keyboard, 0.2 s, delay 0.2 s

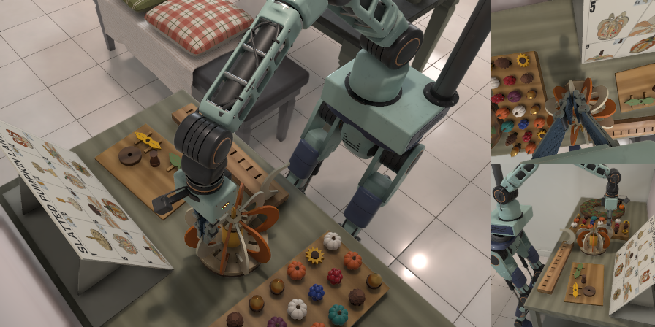R -35 775 425, 0 100 0, -74 0 67, 4. Base. Camera 939, 4 79 61, 100 -6 0

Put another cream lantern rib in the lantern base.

> f1 w1 x4
